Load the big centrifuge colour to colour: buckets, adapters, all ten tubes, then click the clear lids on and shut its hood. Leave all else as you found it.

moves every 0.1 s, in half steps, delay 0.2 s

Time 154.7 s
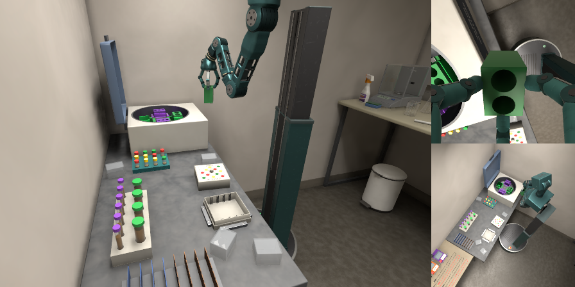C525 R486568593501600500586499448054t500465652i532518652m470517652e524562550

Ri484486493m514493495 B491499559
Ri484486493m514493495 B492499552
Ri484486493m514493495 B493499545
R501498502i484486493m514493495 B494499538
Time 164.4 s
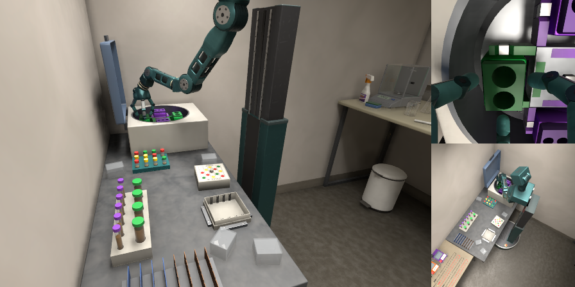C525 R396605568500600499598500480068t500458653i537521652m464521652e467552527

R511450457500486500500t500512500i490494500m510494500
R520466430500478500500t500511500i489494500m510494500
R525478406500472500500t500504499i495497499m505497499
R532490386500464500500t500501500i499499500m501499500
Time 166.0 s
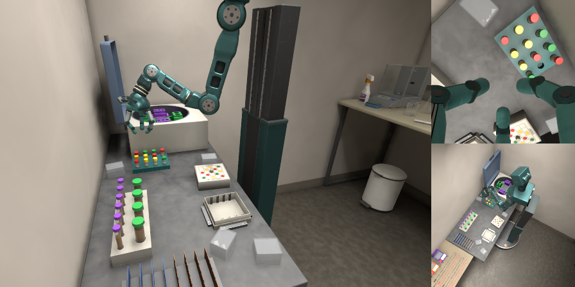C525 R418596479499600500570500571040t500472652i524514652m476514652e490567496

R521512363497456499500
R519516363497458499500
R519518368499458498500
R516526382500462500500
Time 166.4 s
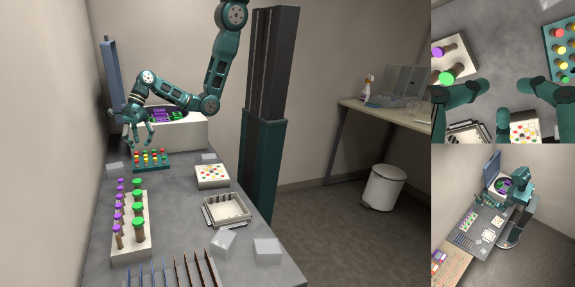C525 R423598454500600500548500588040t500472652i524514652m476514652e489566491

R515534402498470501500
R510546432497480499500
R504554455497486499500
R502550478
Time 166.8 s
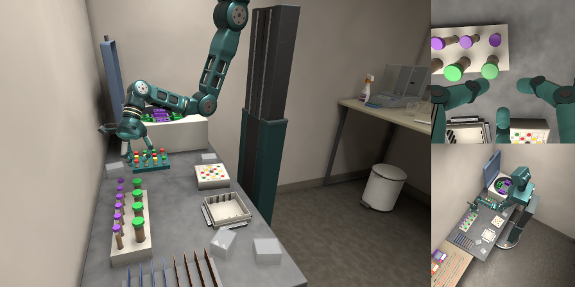C525 R427605430501600501523499597040t500472652i524514652m476514652e485564482

R500538494498498501500
R500522500
R500510500
R500502500
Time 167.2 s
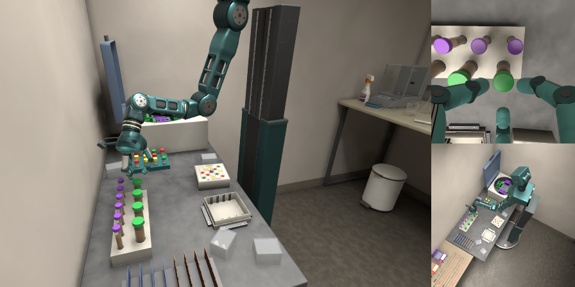C525 R427613428501600500520500598040t500472652i524514652m476514652e485564481

hold
hold
R498506501
R498514501
R500524500501498502500
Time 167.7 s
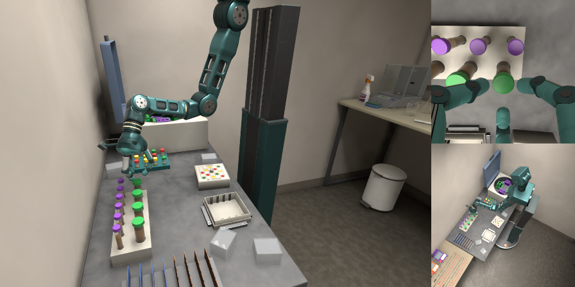C525 R427614428501600500520500598040t500472652i524514652m476514652e485564481

R499530498
R501530497
R499524498t500501500i499499500m501499500
R500514500t500505500i496498500m504498500
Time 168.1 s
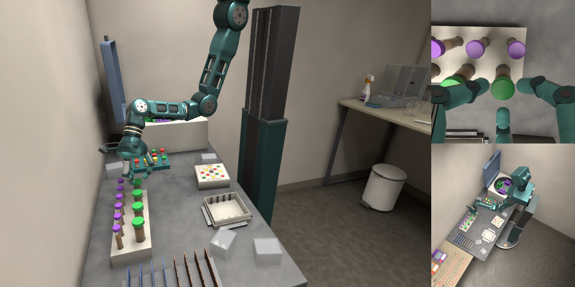C525 R427618428500600500519500598040t500472652i524514652m476514652e485564482

hold
Rt500505500i496498500m504498500
Rt500505500i496498500m504498500
Rt500505500i496498500m504498500
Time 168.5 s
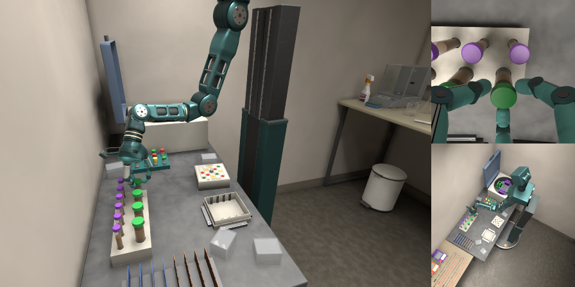C525 R427622427500600500519500598033t500475652i522513652m478513652e485564482

Rt500502499i496498498m504498498
Rt500505497i492495496m508495496
Rt500508496i489494494m512493494
R500490500m511494495
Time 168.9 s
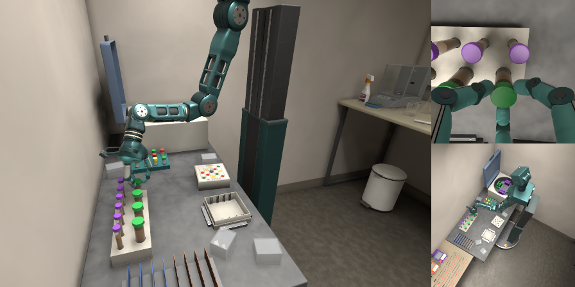C525 R427622427500600500519500598029t500478653i520512653m480512653e485564482

R500478500
R500458500
R500440500
R500428506500502500500
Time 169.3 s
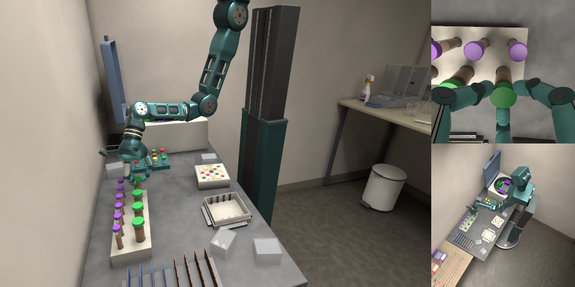C525 R427619427500600500519500598028t500478652i519511652m480511652e485564482

R500424515500504500500
R494428535500508500500
R492434557500512500500
R491442585500516500500
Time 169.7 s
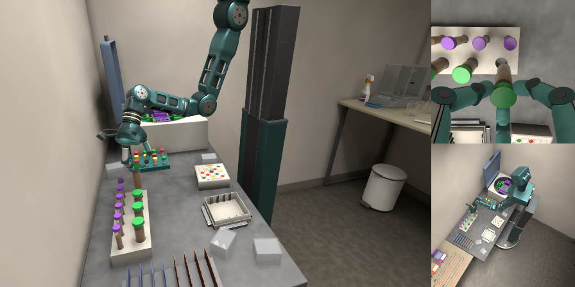C525 R427604429499600499521501598028t500478652i519511652m480511652e485564482

R489448608499520498500
R485454620501524497500
R485458624502524499500
R483462627502524499500
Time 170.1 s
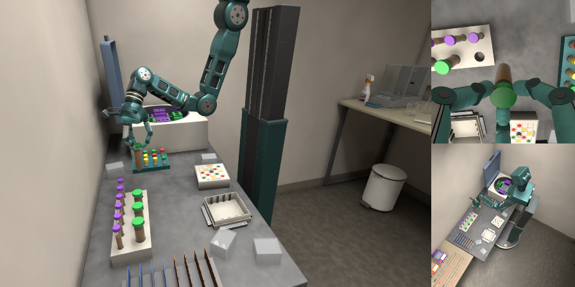C525 R425592448499600499533502594028t500478652i519511652m480511652e485565487

R483464627502526499500
R484464629502526499500
R484464629501526502500
R482464630501526502500
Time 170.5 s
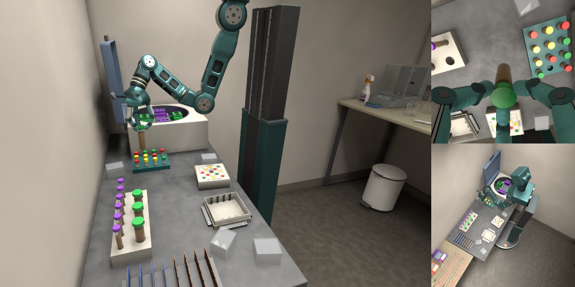C525 R421584474499600499550501587028t500478652i519511652m480511652e484565494

R480466628500526500500
R477466627500524500500
R473470629501524502500
R469472628503524501500
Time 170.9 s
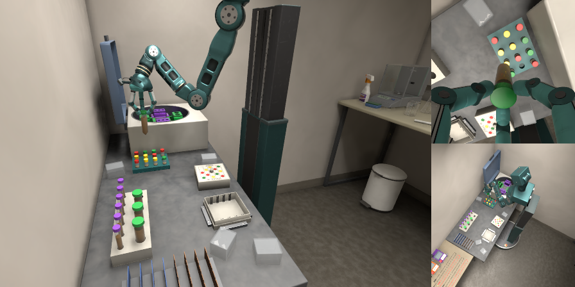C525 R417577500498600498565502576028t500478652i519511652m480511652e479563503

R466474625502522499500
R461474625501520497500
R460476623501518497500
R460482621501518497500
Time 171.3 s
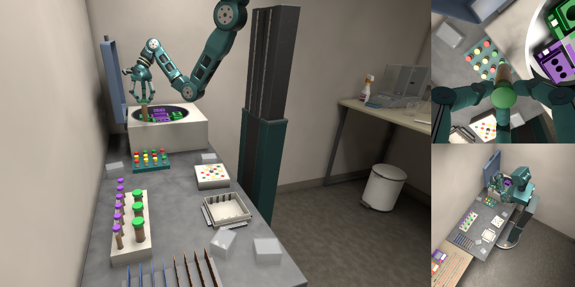C525 R410571527498600498576502565028t500478652i519511652m480511652e471558515

R459488619502518499500
R463496609503516501500
R468506592503514501500
R475522568503512501500
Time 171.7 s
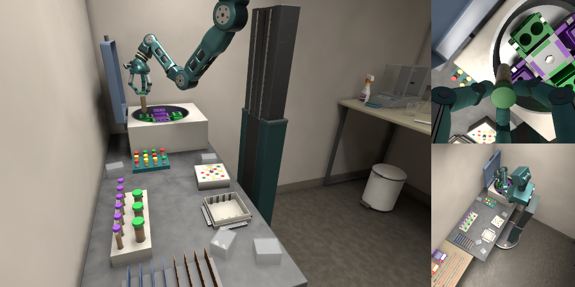C525 R402568552500600499584501554028t500478652i519511652m480511652e463548529

R482536546503508501500
R491540525
R495534510i491495496
R498520501
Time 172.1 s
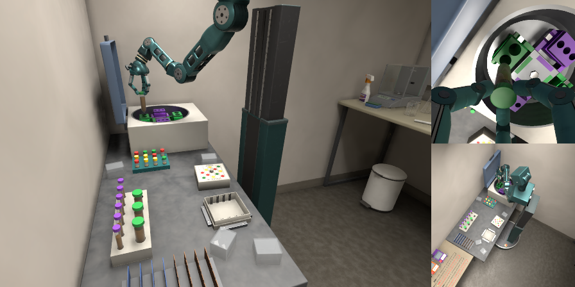C525 R397573565500600499588500548028t500478652i519511652m480511652e460542536

R499508498500502500500
hold
hold
R500504500
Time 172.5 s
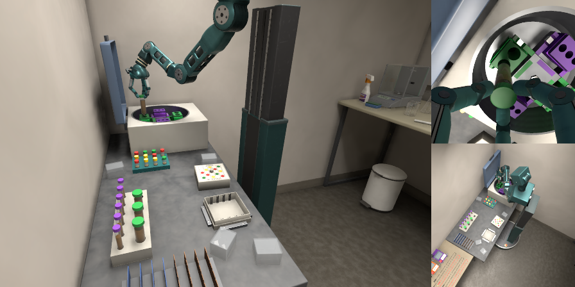C525 R397577566500600499588500547028t500478652i519511652m480511652e461542536

R501510502
R503516501
R502520499
R500524500
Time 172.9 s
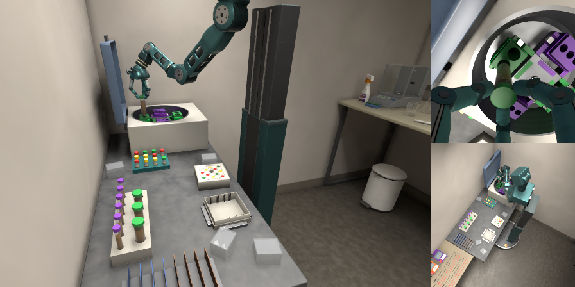C525 R397578566500600499588501547028t500478652i519511652m480511652e461543536

R499528498
R499532498
R502536499
R500540500
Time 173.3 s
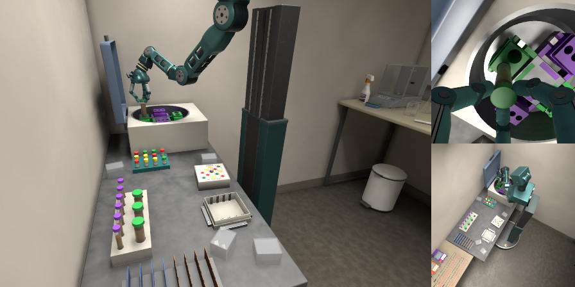C525 R397584566500600499588500547028t500478652i519511652m480511652e462544535

R500546500
R500548500
R500544500
R500538500
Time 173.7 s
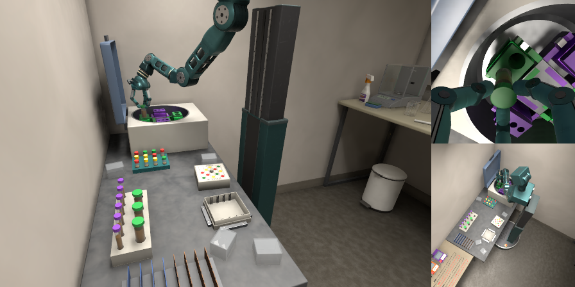C525 R397593566500600499588500547028t500478652i519511652m480511652e463545534

R500530500
R500522500
R500514500
hold
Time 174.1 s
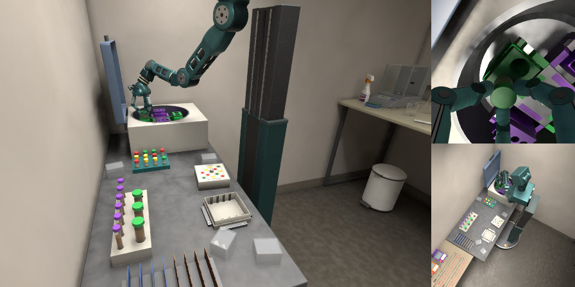C525 R397601566500600499588500547028t500478652i519511652m480511652e464546534

hold
Rt500506497i493496497m508495496
R500502500t500502499i498499499m503498499
Rt500499500i501500500m499500500
Rt500499500m499501500
Rt500498500i501501500m498501500
Rt500497500i502501500m498501500
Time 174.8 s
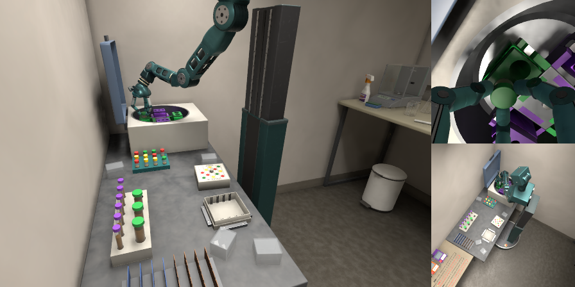C525 R397601566500600499588501547030t500477652i521512652m479512652e464546534

Rt500495500i504502500m496502500
hold
Rt500497500
hold
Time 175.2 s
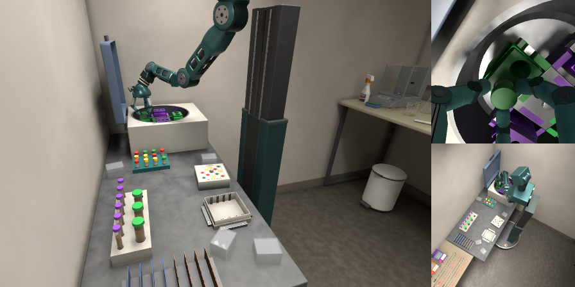C525 R397602566500600499588500547038t500473652i523513652m476514652e464546534

R499496498
R500486500
R500474500
R501456497
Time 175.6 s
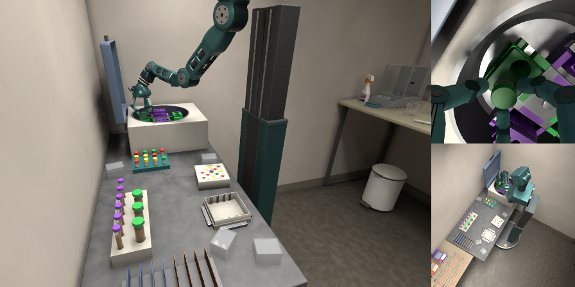C525 R397601566500600499588501547041t500471652i525514652m475515652e464546534

R505444490498498501500
R510446470498496501500t500503499i496498499m505497498
R517456450500494500500t500501500i500500501m501500500
R526470423500490500500t500502499i497498499m503498499
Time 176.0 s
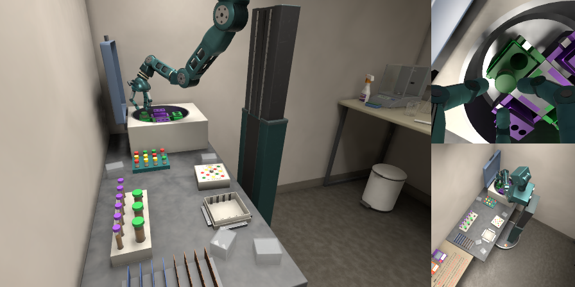C525 R397592565499600499588501548041t500471652i525514652m475514652e464546534

R534484401500488500500t500499501i501501501m498501501
R539496381500486500500i501501500
R542504372500486500500
R540508368498484501500
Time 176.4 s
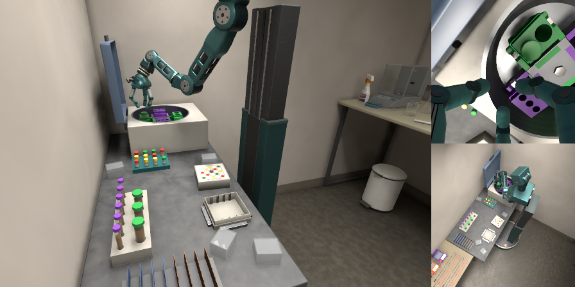C525 R403586548498600500584502554038t500472652i523513652m477513652e468553526

R540510368498484501500
R537512369500484500500
R533514366500482500500
R529514366497482499500
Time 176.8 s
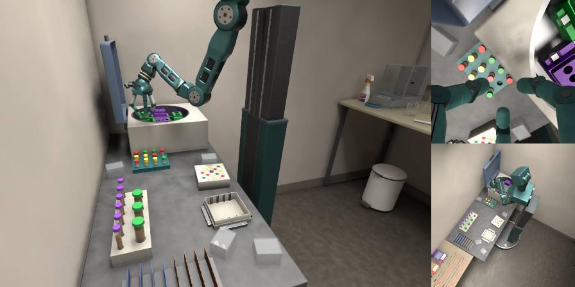C525 R413588517498600500576502564040t500471653i524514652m476514652e481563508

R526514365497482499500
R524514366499482498500
R522514365499482498500
R522514365499482498500
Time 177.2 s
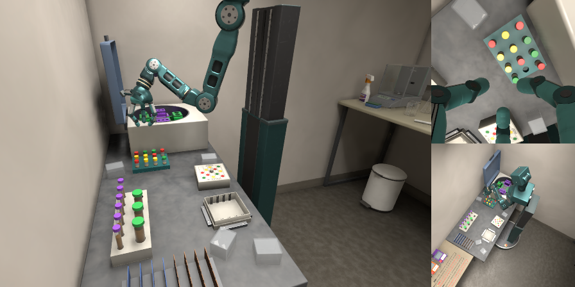C525 R418591493498600500569502573040t500471653i524514652m476514652e487566501

R522516365498480501500
R523516366498480501500
R522516365497482499500
R522516365499482498500
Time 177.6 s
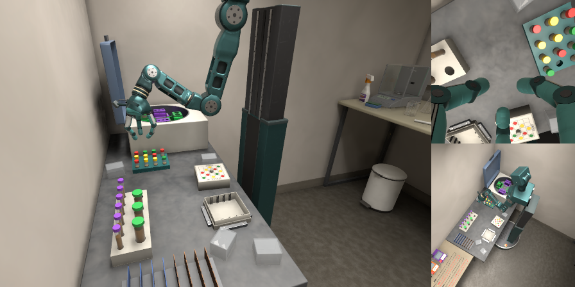C525 R423594465499600500558501582040t500471653i524514652m476514652e491567494

R522518365500482500500
R521522367498482501500
R520526370498484501500
R517532386498486501500
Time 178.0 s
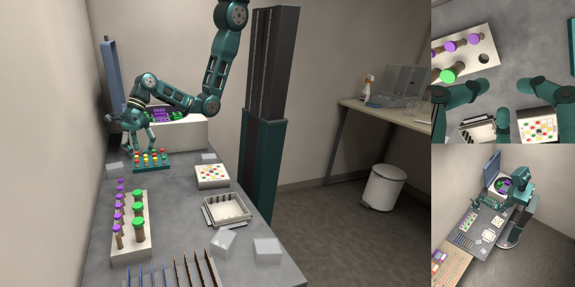C525 R428598437500600501547500588040t500471653i524514652m476514652e489566486

R513540407498488501500
R509550436497490499500
R504554460
R500548483498498501500
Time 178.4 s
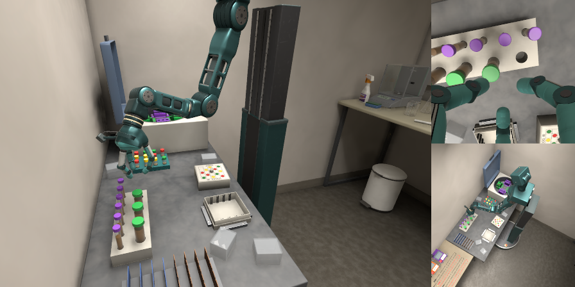C525 R432605415500600500538500593040t500471653i524514652m476514652e486563476

R498534494
R500518500
R500506500
hold
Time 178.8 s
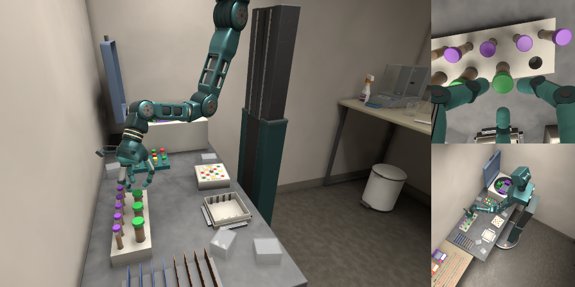C525 R432614411500600500536500593040t500471653i524514652m476514652e486562474

hold
R498508501
R500516500
R500526500
R500530500
